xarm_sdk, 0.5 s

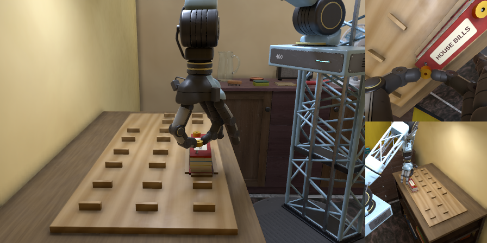R 674 239 93, -1 0 -100, -98 -21 0, 17, tips 0 -22 158, 30 100 174, 0 19 160, -30 100 174. Base. Camera 1015 879 367, -40 -87 -28, -91 42 0
arm.set_servo_cartesian([673.8, 238.6, 92.6, 179.7, 0.1, -78.1])
arm.set_gripper_position(97)
arm.move_thumb(0.0, -22.1, 157.7)
arm.move_index(30.3, 99.9, 173.9)
arm.move_middle(0.0, 18.6, 159.6)
arm.move_ring(-30.3, 99.8, 173.9)
base.move(0.0, 0.0, 0.0)

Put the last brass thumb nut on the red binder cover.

arm.set_servo_cartesian([675.1, 235.5, 76.1, 179.8, 0.2, -78.2])
arm.set_gripper_position(15)
arm.move_thumb(0.0, -19.4, 156.7)
arm.move_index(30.3, 99.6, 174.1)
arm.move_middle(0.0, 13.8, 157.5)
arm.move_ring(-30.3, 99.7, 174.0)
